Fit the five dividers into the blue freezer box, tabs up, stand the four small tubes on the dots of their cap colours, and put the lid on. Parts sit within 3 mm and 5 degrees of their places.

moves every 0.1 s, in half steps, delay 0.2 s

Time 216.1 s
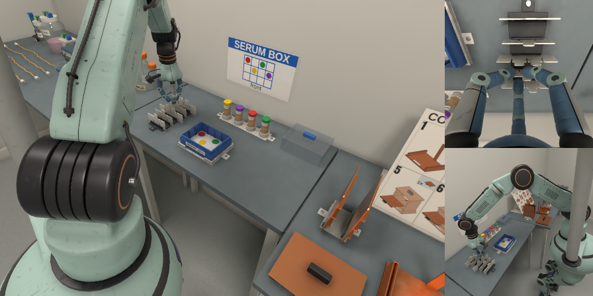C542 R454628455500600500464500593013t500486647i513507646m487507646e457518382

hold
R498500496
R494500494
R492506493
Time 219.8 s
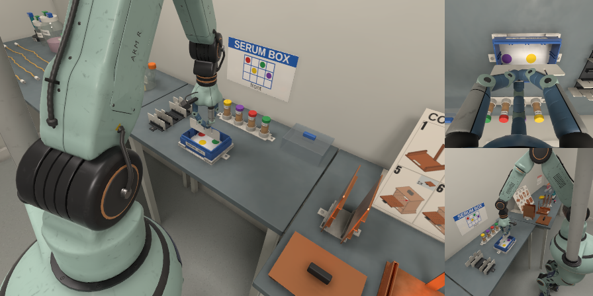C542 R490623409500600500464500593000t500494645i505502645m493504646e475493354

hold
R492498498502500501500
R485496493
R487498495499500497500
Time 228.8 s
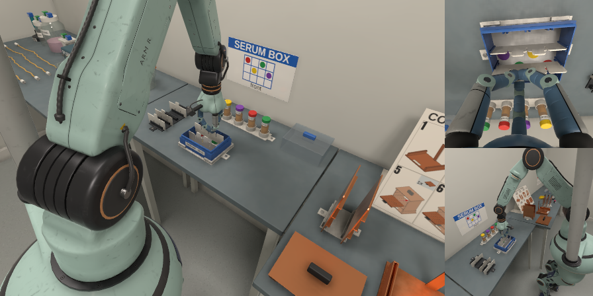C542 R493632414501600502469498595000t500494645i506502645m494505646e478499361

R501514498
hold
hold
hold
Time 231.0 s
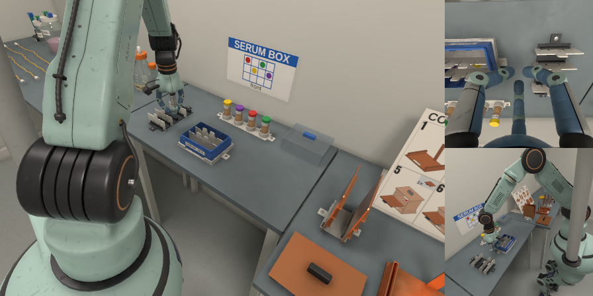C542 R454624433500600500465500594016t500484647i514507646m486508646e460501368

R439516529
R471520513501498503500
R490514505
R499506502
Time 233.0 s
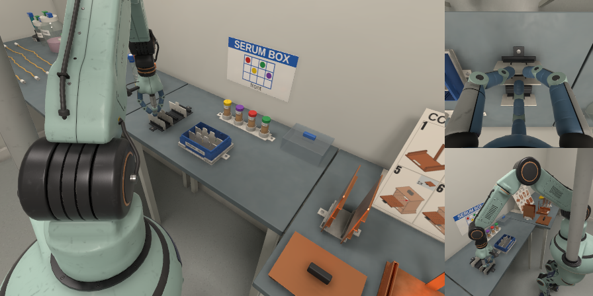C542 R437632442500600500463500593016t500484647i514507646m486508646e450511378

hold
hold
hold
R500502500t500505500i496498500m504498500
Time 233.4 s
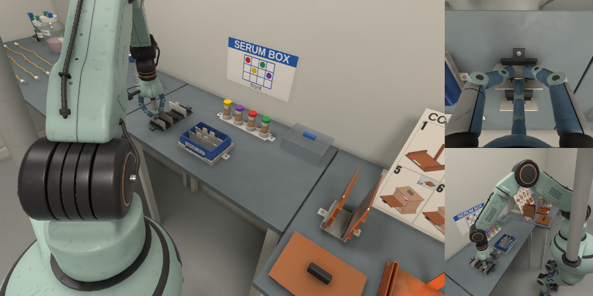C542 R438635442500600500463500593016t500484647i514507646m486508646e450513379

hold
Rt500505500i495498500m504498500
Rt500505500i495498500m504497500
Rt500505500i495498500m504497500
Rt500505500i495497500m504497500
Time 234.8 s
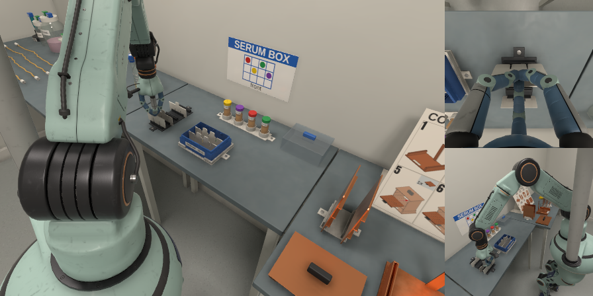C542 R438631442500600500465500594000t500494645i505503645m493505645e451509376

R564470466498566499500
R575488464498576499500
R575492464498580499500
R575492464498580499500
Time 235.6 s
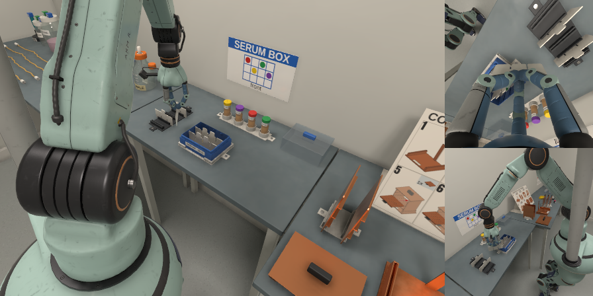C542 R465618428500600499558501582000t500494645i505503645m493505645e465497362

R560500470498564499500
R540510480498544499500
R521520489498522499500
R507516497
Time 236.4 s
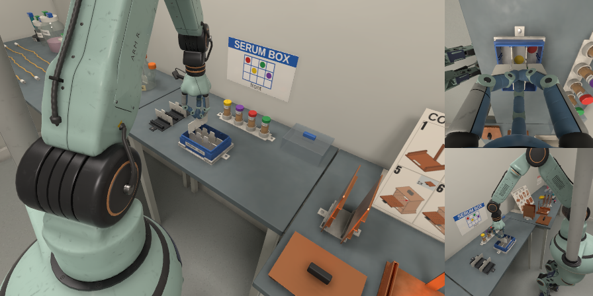C542 R480620420499600499593501536000t500494645i505503645m493505645e471496359

hold
R499508502495500504500
R501516503491502507500
R501520503493502503500
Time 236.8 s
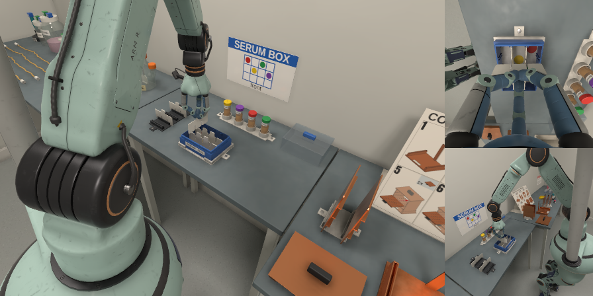C542 R480621420499600498593502536000t500494645i505503645m493505645e471496360

R499518502
R500514500
R502510501
R503508502
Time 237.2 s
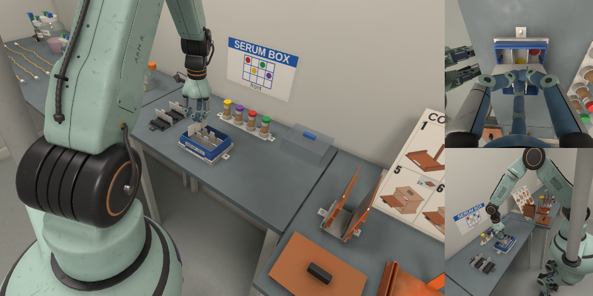C542 R480625420497600495593504535000t500494645i505503645m493505645e472499363

R502510501503500499500
R498516499506500494500
R496522495510500492500
R494528494508500495500
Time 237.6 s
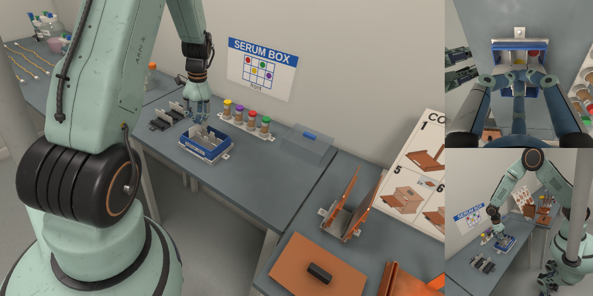C542 R480627421499600497593502535000t500494645i505503645m493505645e472500364

R497530498504500498500
R500530500
R500526500
R500514500
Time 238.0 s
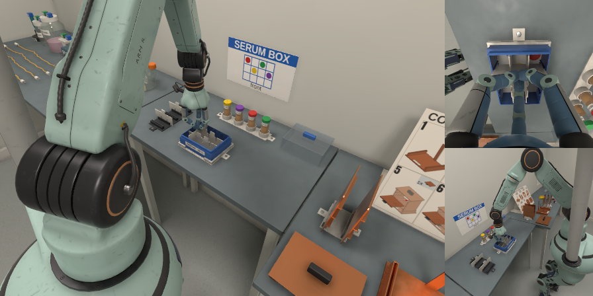C542 R480634420501600501593498535000t500494645i505503645m493505645e472502366

hold
hold
Rt500521485i473485476m527484477
R500498500t500508496i490494494m510494494
Rt500499500i501500500m499500500
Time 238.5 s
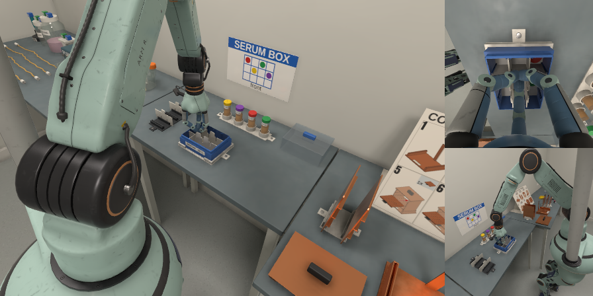C542 R480635420501600501593498535000t500494645i505503645m493505645e472503367

Rt500497500i503502500m498501500
R500498500t500495500i504502500m497502500
R500494500t500493500i507504500m494504500
R499482502500498500500t500493501i506504501m493504500
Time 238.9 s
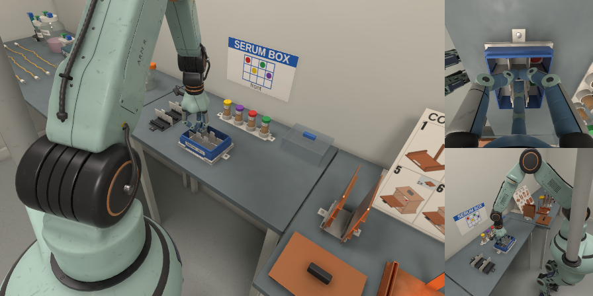C542 R480635420501600501593498535003t500491646i508504646m490506646e472503367

R495470504500494500500m496502500
R477462519500472500500t500497501i503502501
R457460533500448500500m501499500
R444476543497432501500
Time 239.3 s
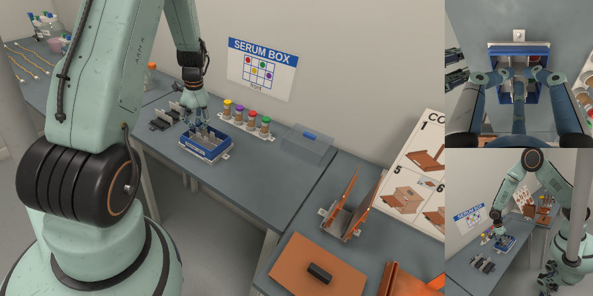C542 R478629422501600501590498544017t500484646i514508646m484509646e470500365

R437492551497422501500
R434502552499420502500
R434502552499418502500
R435500550500420500500
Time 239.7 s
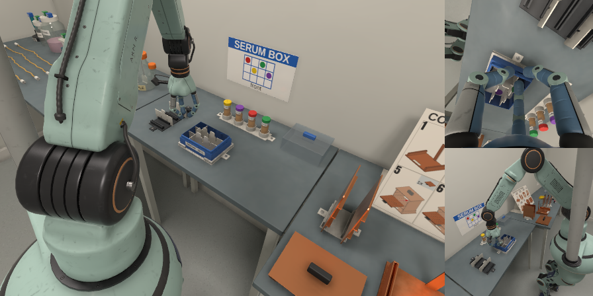C542 R466626431501600500558499581018t500483647i515508647m485509646e465501367

R434500552500420500500
R436502553499420502500
R441506548499424502500
R456516534502444501500
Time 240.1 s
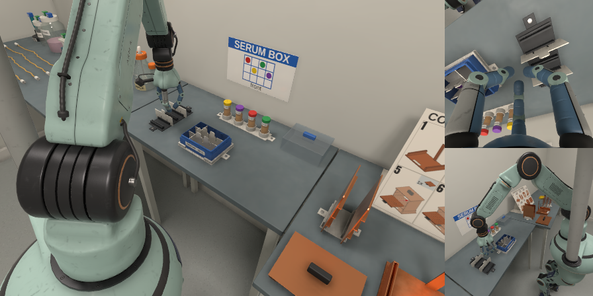C542 R452626442501600500500500600018t500483647i515508647m485509646e458507374

R473526521502466501500
R489530510500484500500
R496530502
R500526500
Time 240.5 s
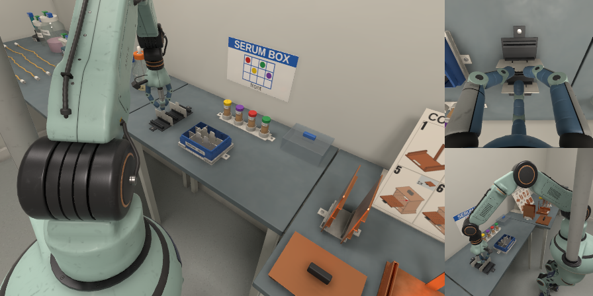C542 R443630449500600500464500593018t500483647i515508647m485509646e453514380

R501520498
R500512500
hold
hold
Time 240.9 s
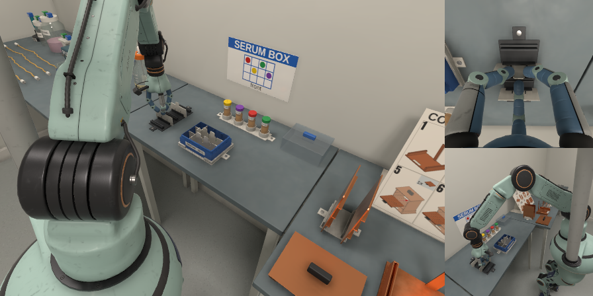C542 R443636449500600500464501593018t500483647i515508647m485509646e452518382

hold
R500500500t500505500i495498500m503498501
R500502500
Rt500505500i495498500m504498500
Rt500505500i495497500m505497500
Rt500505500i495497500m505497500
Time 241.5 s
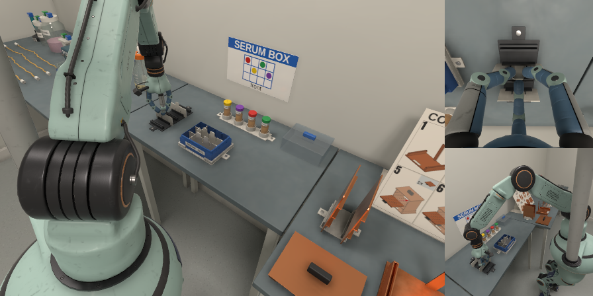C542 R443636449500600500464500593012t500486647i512507647m487508647e452518382

Rt500505500i495497500m505497500
Rt500506499i497498499m501500499
Rt500512493i485491489m516491489
Rt500522485i472484476m529483476
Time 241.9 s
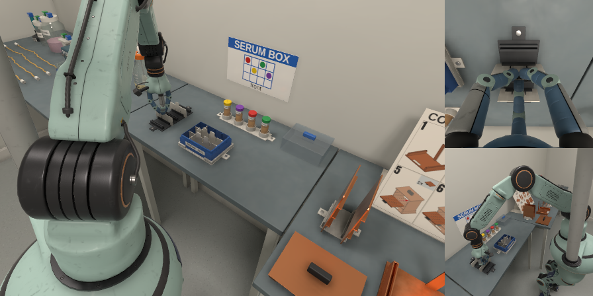C542 R443636449500600500464500593003t500491647i508504648m490506648e452518382

R500498500t500529477i465480463m537478464
R500486500t500528478m535479465
R501468498i466480465m535479465
R506440494500506500500
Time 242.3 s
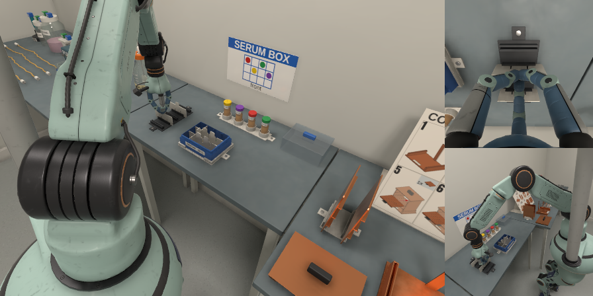C542 R443635449500600500464500593000t500495645i505503645m493505646e452517382

R514420488499516502500
R540438468499542502500
R566470448500566500500
R577488441500578500500
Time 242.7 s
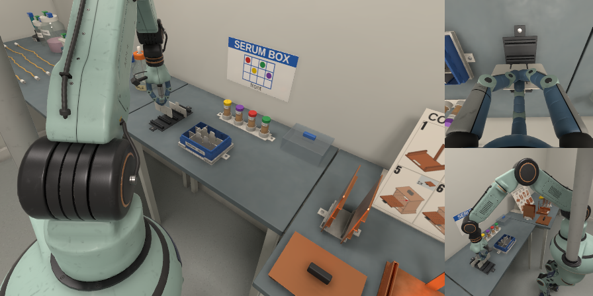C542 R445624448500600500469500595000t500495645i505503645m493505646e454510377

R578492440500580500500
R578494440499580502500
R576494439499578502500
R575492440498578499500
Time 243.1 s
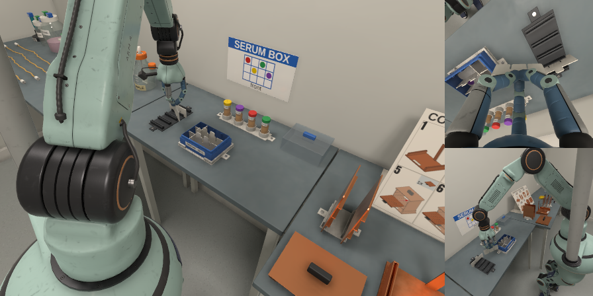C542 R462619434499600501531500595000t500495645i505503645m493505646e464499365

R577492441498578499500
R571496444498572499500
R562500451500564500500
R540510468500544500500
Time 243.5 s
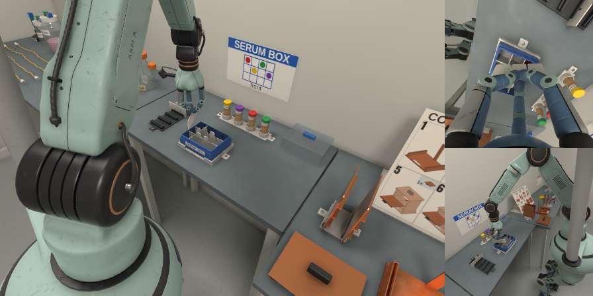C542 R477617422499600501574500567000t500495645i505503645m493505646e469495359

R518520485498522499500
R507516497498508499500
R503506499
hold
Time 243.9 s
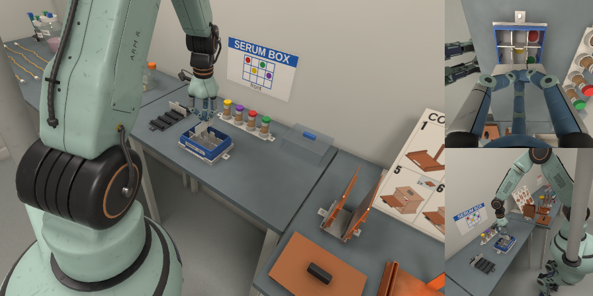C542 R486619415499600501593501537000t500495645i505503645m493505646e473494355

hold
R501508503492502502500
R501514505485504505500
R501520505
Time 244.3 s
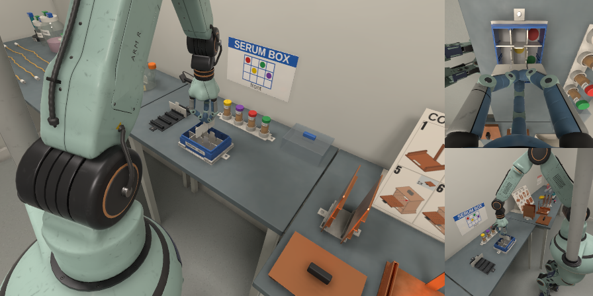C542 R487620415499600501593501537000t500495645i505503645m493505646e473494356

R501520503
R502514501
R502510501
R501508503
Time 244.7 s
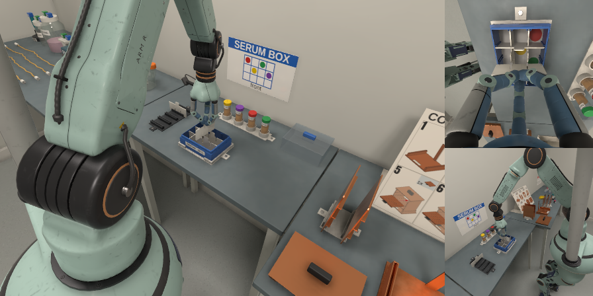C542 R487624415497600494594505535000t500495645i505503645m493505646e475498361

R501508503501500498500
R499516497505500496500
R494522494509500493500
R496528495508500495500
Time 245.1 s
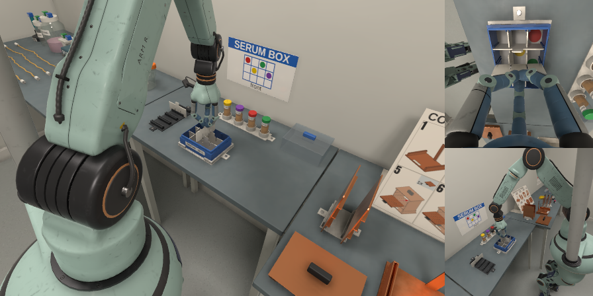C542 R487626416497600494594504535000t500495645i505503645m493505646e475499362

R497530498504500498500
R498528499
R500520500
R500510500
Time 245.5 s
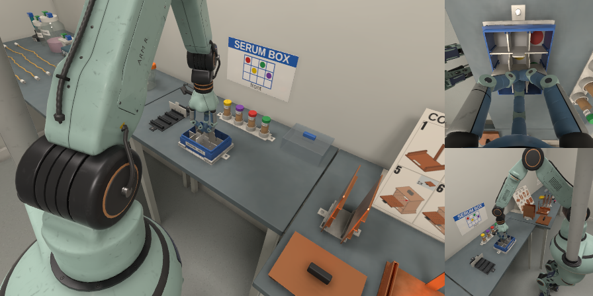C542 R486633415501600499594500535000t500495645i505503645m493505646e475501364

hold
hold
Rt500521485i472484476m528483476
R500500500t500508496i489494494m511493494
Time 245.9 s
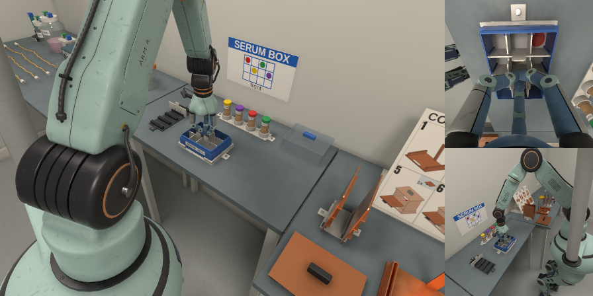C542 R486634415501600499594500535000t500495645i505503645m493505646e475502364

Rt500499500i501500500m499500500
Rt500497500i503502500m498501500
R500500500t500496499i504503499m496502499
R502498501t500493500i507505500m494503499
R502492501t500492501i509506501m493503499
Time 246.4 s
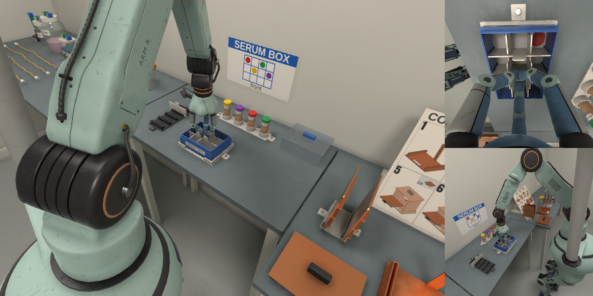C542 R486634415501600499594500535002t500493646i506503646m490507647e475501364

R499484502t500491502i509506502m497501500
R497476501t500492502i508506503
R494468506500494500500t500496501i503502502m501499501
R483462529500472500500t500500501i499500501
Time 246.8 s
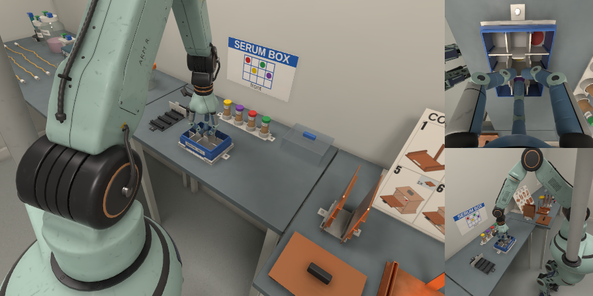C542 R487632415501600499594500535016t500486646i513508645m485509646e475500363

R465464554500448500500t500502500i498498500
R451480573500432500500
R445498584499422502500
R442506589499418502500
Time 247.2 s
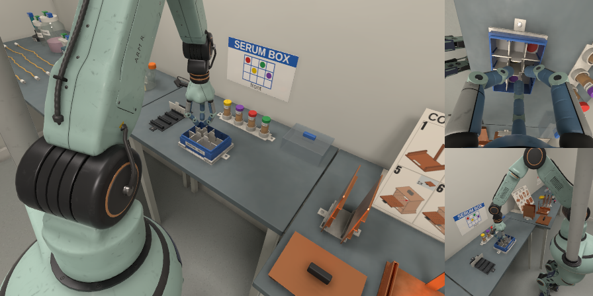C542 R483625421501600500584499554019t500482647i515509647m485509647e472499362

R443506587502418501500
R443504587502418501500
R443504587502418501500
R446506586502420501500
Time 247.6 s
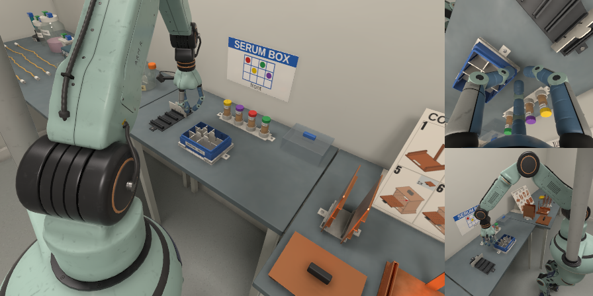C542 R470625440501600499539500592018t500483647i515508647m485508647e466507373

R450510580502426501500
R461520558502444501500
R476530537500464500500
R490532517500484500500
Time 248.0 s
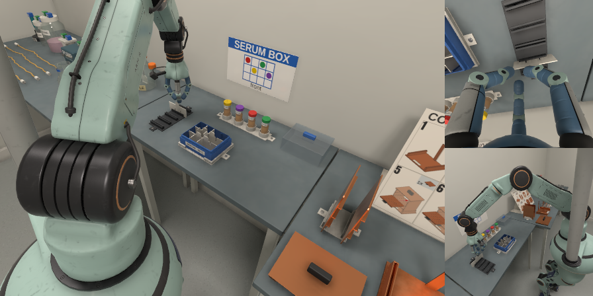C542 R457627461500600500474500597018t500483647i515508647m486508647e458523385

R499528506
R502524501
R501522498
R501512498
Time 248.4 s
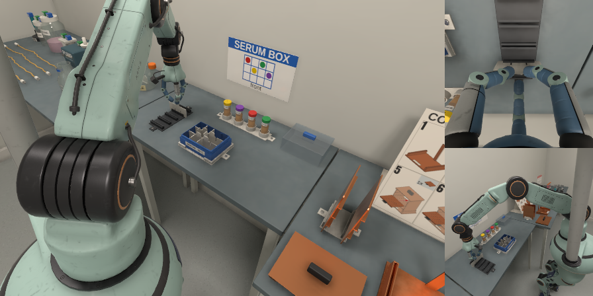C542 R455633464500600499464501593018t500483647i515508647m486508647e457528388

R500504500
hold
hold
Rt500505500i495497500m504497500
R500502500
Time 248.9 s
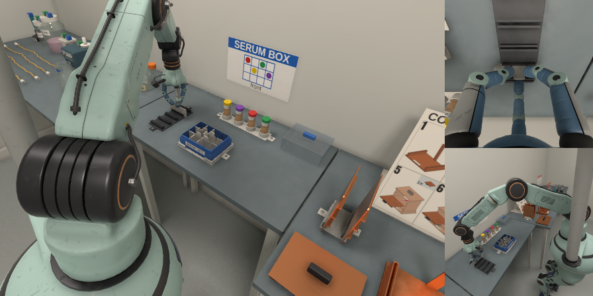C542 R455636464500600500464500593018t500483647i515508647m486508647e457529388

Rt500505500i495497500m505497500
Rt500506500i494497500m505498500
Rt500505500i495497500m505498500
Rt500506500i494497500m503499500
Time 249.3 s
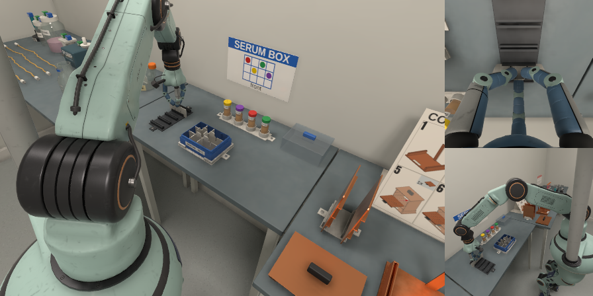C542 R455636464500600500464500593007t500489647i510506647m489506647e457530388

Rt500506496i491495494m509494494
Rt500517489i477488482m523486482
Rt500527479i467481467m534480467
R500498500t500529477i466481464m536479464
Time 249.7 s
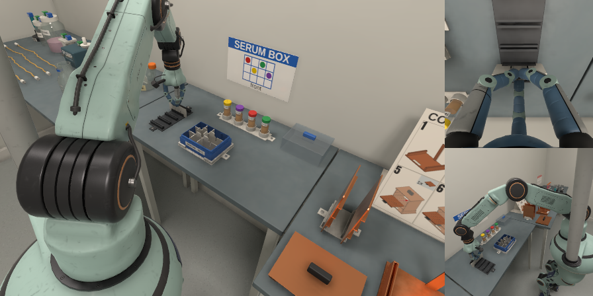C542 R455636464500600500464500593001t500492647i506503647m491505647e457529388

R500484500i466481465m535479465
R501466498t500528479m535479466
R503436495500504500500
R509416485500512500500
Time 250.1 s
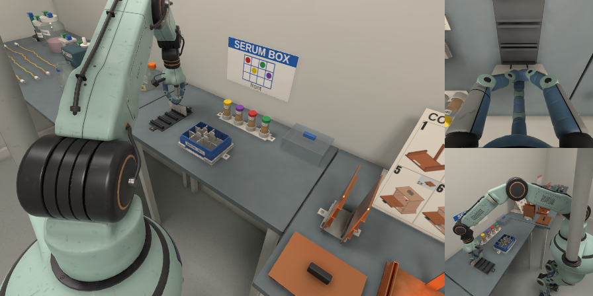C542 R455634464500600500464500593000t500494645i505502645m493505646e457529388

R532432454500538500500
R556462422499564502500
R568484406499576502500
R569494404499580502500
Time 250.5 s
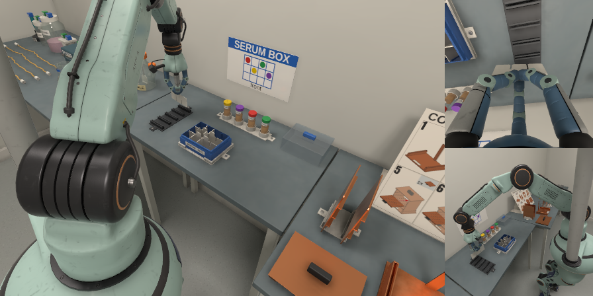C542 R462619454500600500491500600000t500494645i505502645m493505646e461513378

R569496404499580502500
R569496404498580499500
R570496402498582499500
R567496403499580502500
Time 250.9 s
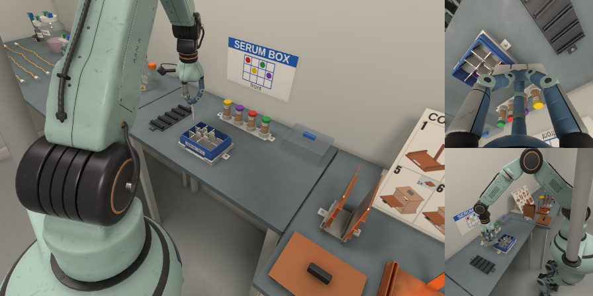C542 R477617433499600501550500587000t500494645i505502645m493505646e469500365

R562500411499574502500
R556504422497566501500
R538514448498544499500
R518520474498522499500
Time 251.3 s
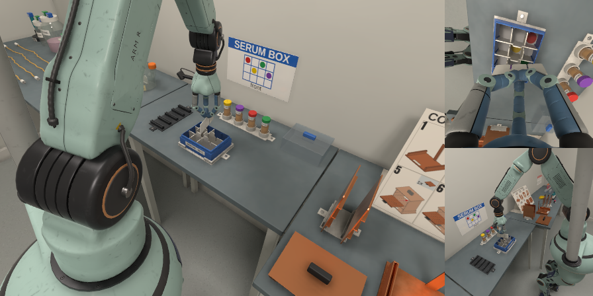C542 R490617415499600502586500551000t500494645i505502645m493505646e474494355

R506514490498508499500
hold
hold
R499500502
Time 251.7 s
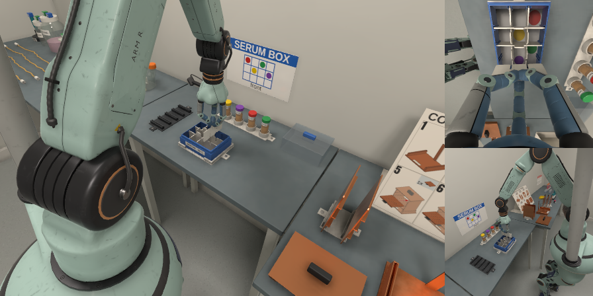C542 R494620409499600501593500536000t500494645i505502645m493505646e476493353

hold
hold
R501508503493504503500
R501518505488506504500
R501522505491504504500
